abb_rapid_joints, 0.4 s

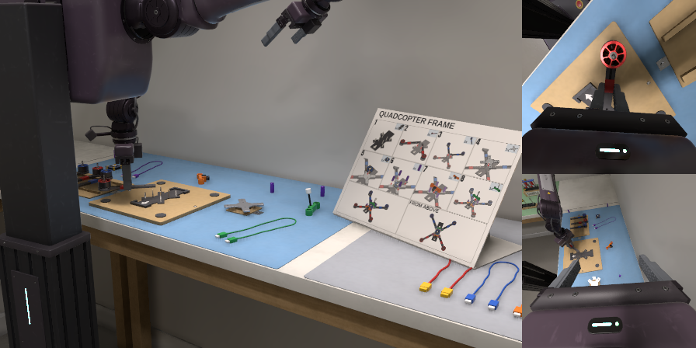R joints 1 103 11 107 -53 54 -121, 463 -284 442, 21 75 -63, 97 -25 2, 110. L joints 76 30 -115 122 -68 -28 127, 270 93 55, 0 0 -100, 80 60 1, 15. Torso joints 870. Base. Camera -895 -925 494, 86 44 -26, 46 -89 -1
T_ROB_R: MoveAbsJ [1.1,103.3,11.4,107.2,-52.8,53.7,-120.8], vmax, fine, tool0;
T_ROB_R: g_MoveTo 110.0;
T_ROB_L: MoveAbsJ [76.0,29.6,-115.4,121.9,-68.2,-27.5,126.6], vmax, fine, tool0;
T_ROB_L: g_MoveTo 15.3;
Set_torso [870.0];
Set_base [0.0,0.0,0.0];

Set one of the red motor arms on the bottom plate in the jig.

T_ROB_L: MoveAbsJ [75.0,29.1,-115.9,120.6,-67.6,-28.1,126.0], vmax, fine, tool0;
T_ROB_L: g_MoveTo 0.0;
Set_base [0.1,0.0,0.0];
